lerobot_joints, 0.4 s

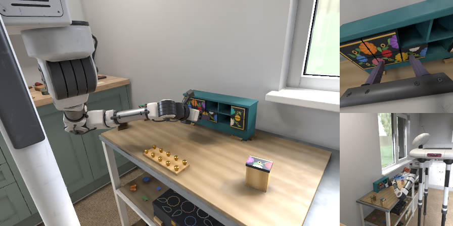R joints -84 55 113 132 6 -61 -64, 747 12 87, 91 0 -42, 0 -100 0, 67. Torso joints 650. Base. Camera 99 -490 427, 63 69 -36, 71 -70 -8
{"j1.pos": -83.7, "j2.pos": 54.9, "j3.pos": 113.0, "j4.pos": 131.7, "j5.pos": 5.6, "j6.pos": -60.7, "j7.pos": -63.8, "grip.pos": 61, "t1.pos": 650.0, "forward.pos": 0.0, "left.pos": 0.0, "turn_left.pos": 0.0}

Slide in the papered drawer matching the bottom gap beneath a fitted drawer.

{"j1.pos": -83.0, "j2.pos": 55.0, "j3.pos": 112.5, "j4.pos": 132.7, "j5.pos": 4.6, "j6.pos": -62.5, "j7.pos": -63.4, "grip.pos": 61, "t1.pos": 650.0, "forward.pos": -0.1, "left.pos": 0.0, "turn_left.pos": 0.0}
